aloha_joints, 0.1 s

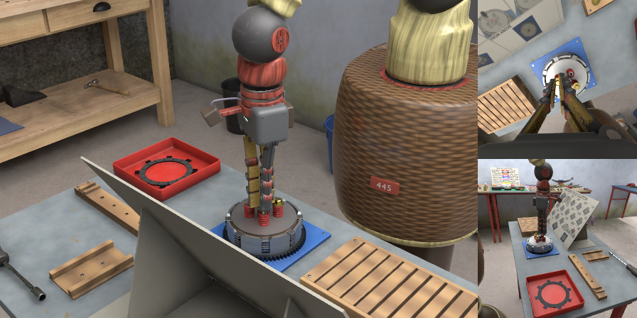R joints 12 10 38 102 0 30 -157, 495 -100 105, 0 0 -100, -58 -82 0, 6. Torso joints 271. Camera 1154 331 620, -71 -51 -49, -57 82 -3
[0.215, 0.168, 0.665, 1.789, 0.002, 0.520, -2.744, 0.05, 0.271]

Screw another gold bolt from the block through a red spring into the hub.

[0.210, 0.168, 0.665, 1.789, 0.001, 0.520, -2.738, 0.00, 0.271]
